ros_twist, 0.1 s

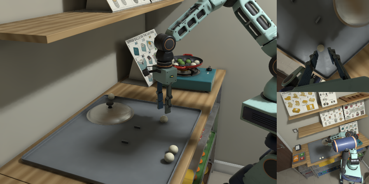R 339 372 78, 0 0 -100, 100 -9 0, 42. Base. Camera -445 1084 595, 74 -55 -39, -60 -80 -2

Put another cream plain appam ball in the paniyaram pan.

twist: {linear: {x: -0.019, y: 0.024, z: -0.014}, angular: {x: 0.00, y: 0.00, z: 0.00}}
gripper: {position: 0.042}
cmd_vel: {linear: {x: 0.000, y: 0.000}, angular: {z: 0.00}}
